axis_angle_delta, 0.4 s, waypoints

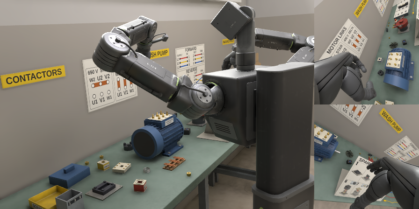R 382 -262 369, 0 0 -100, 100 0 0, 81, tips 13 -10 103, 18 89 104, 3 90 105, -11 90 102, -24 88 86. L 451 166 435, 0 0 -100, -96 30 0, 13, tips 14 -21 91, 14 -58 91, 5 -37 62, -8 -34 56, -18 -33 50. Base. Camera -688 841 599, 82 -52 -23, -55 -84 -7

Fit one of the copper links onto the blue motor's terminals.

right position: 0.0 -0.3 -0.1; rotation: 0.99 -0.14 0.04 0.2
left position: 0.0 -0.4 0.1; rotation: 0.99 -0.12 -0.03 0.2; gripper: 1.3; thumb: 0.0 0.0 -0.1; index: 0.0 0.0 0.0; middle: 0.0 0.0 0.0; ring: 0.0 0.0 0.0; little: 0.0 0.0 0.0
base: -0.1 1.9 0.0
